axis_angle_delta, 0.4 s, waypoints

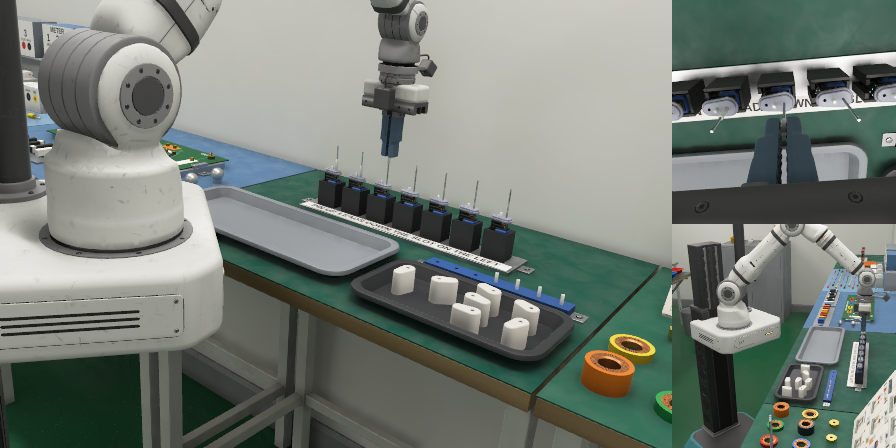R 516 361 945, -1 0 -100, 58 -81 0, 4. Base. Camera 97 -739 1212, 27 90 -33, 96 -26 7

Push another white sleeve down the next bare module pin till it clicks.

position: 0.0 0.0 -3.4; gripper: 0.0
base: 0.0 0.0 0.0
